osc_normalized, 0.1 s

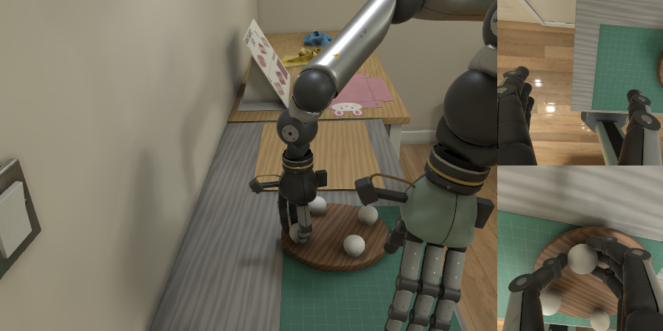R 616 -6 48, 1 0 -100, 27 -96 0, 36, tips 0 -24 144, 23 17 145, 0 29 147, -23 20 145. L 485 346 221, 26 -1 -97, 0 -100 1, 126, tips 0 76 145, 23 -74 147, 0 -74 147, -23 -74 147. Base. Camera 599 802 617, 12 -88 -45, -99 -10 -7

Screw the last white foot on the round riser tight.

[0.007, 0.003, -0.002, 0.007, -0.001, -0.350, 0.67, 0.000, -0.005, 0.007, 0.000, 0.000, 0.000, 0.000, -0.009, 0.000, 0.000, 0.000, 0.000, 0.000, 0.000, 0.000, 0.000, 0.000, 0.000, -1.00, 0.000, 0.000, 0.000, 0.000, 0.000, 0.000, 0.000, 0.000, 0.000, 0.000, 0.000, 0.000, 0.000, 0.000, 0.000]
